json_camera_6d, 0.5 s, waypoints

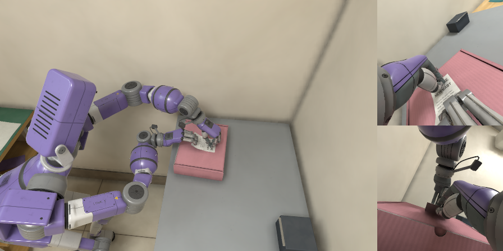R 25 63 1169, 86 27 43, 50 -42 -75, 0, tips 15 43 123, 21 54 124, 4 56 125, -13 56 121. L 101 86 1163, 6 69 72, -93 -23 29, 0, tips 15 -43 124, 21 -52 126, 4 -50 125, -13 -51 121. Base. Camera 1002, 1 -67 -74
{"right": {"position": [0.025, 0.063, 1.169], "rotation": [0.022, -0.865, 0.501, 0.504, -0.423, -0.753], "gripper": 0.000, "thumb": [0.015, 0.043, 0.123], "index": [0.021, 0.054, 0.124], "middle": [0.004, 0.056, 0.125], "ring": [-0.013, 0.056, 0.121]}, "left": {"position": [0.101, 0.086, 1.163], "rotation": [-0.370, 0.689, -0.623, -0.927, -0.231, 0.295], "gripper": 0.000, "thumb": [0.015, -0.043, 0.124], "index": [0.021, -0.052, 0.126], "middle": [0.004, -0.050, 0.125], "ring": [-0.013, -0.051, 0.121]}, "base": [0.000, 0.000, 0.000]}

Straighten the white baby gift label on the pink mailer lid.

{"right": {"position": [0.025, 0.063, 1.169], "rotation": [0.022, -0.865, 0.500, 0.505, -0.423, -0.753], "gripper": 0.000, "thumb": [0.016, 0.049, 0.121], "index": [0.020, 0.050, 0.123], "middle": [0.004, 0.054, 0.124], "ring": [-0.013, 0.056, 0.121]}, "left": {"position": [0.101, 0.086, 1.163], "rotation": [-0.370, 0.689, -0.623, -0.927, -0.233, 0.293], "gripper": 0.000, "thumb": [0.015, -0.050, 0.121], "index": [0.020, -0.046, 0.124], "middle": [0.004, -0.049, 0.124], "ring": [-0.013, -0.051, 0.121]}, "base": [0.000, 0.000, 0.000]}
